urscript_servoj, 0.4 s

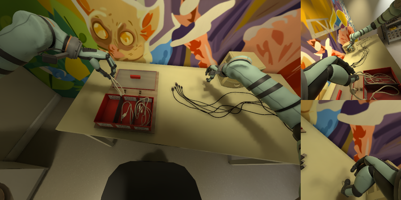R joints 52 61 -34 90 68 -68 64, 645 -318 91, 9 13 -99, 99 -12 7, 14, tips 14 20 90, 14 56 92, 5 37 63. L joints 69 77 -39 109 141 -73 7, 474 163 260, -20 -27 -94, -46 87 -15, 0, tips 18 -33 104, 18 -45 104, 3 -43 102. Torso joints 171. Base. Head 2 44. Camera 187 2 533, 55 2 -84, 3 -100 -1
servoj([0.9104, 1.0732, -0.6013, 1.5693, 1.1831, -1.1920, 1.1150]) # right
rq_move(210) # right
set_thumb([0.014, 0.020, 0.090]) # right
set_index([0.014, 0.056, 0.092]) # right
set_middle([0.005, 0.037, 0.063]) # right
servoj([1.2053, 1.3445, -0.6889, 1.9094, 2.4610, -1.2708, 0.1190]) # left
rq_move(255) # left
set_thumb([0.018, -0.033, 0.104]) # left
set_index([0.018, -0.045, 0.104]) # left
set_middle([0.003, -0.043, 0.102]) # left
set_torso([0.171])
set_base([0.000, 0.000, 0.0000])
set_head([0.0281, 0.7682])

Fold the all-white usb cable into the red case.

servoj([0.9960, 0.9424, -0.6852, 1.3270, 1.0571, -1.3265, 1.2587]) # right
rq_move(218) # right
set_thumb([0.014, 0.022, 0.091]) # right
set_index([0.015, 0.057, 0.092]) # right
set_middle([0.005, 0.037, 0.062]) # right
servoj([1.1054, 1.4482, -0.6046, 1.8523, 2.7167, -1.4885, -0.1292]) # left
set_thumb([0.018, -0.035, 0.104]) # left
set_index([0.017, -0.041, 0.103]) # left
set_middle([0.003, -0.042, 0.102]) # left
set_base([0.000, 0.000, -0.0001])
set_head([0.0256, 0.7659])
